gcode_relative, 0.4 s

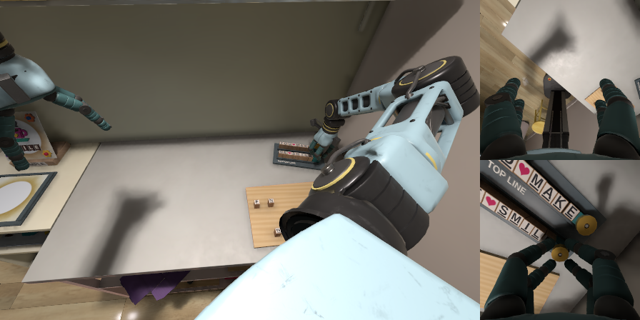R 228 -683 868, 0 0 -100, -32 -95 1, 13, tips 19 -14 131, 19 15 131, -19 15 131, -19 -14 131. L 513 -31 1225, 0 0 -100, 0 -100 0, 112, tips 19 66 131, 19 -66 131, -19 -66 131, -19 66 131. Base. Camera 106 -61 1457, 44 -48 -76, -74 -68 0

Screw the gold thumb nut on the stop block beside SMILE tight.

T1 G91 G1 X0.6 Y-0.2 Z0.1 A0.1 B-0.1 C44.2 S12.8
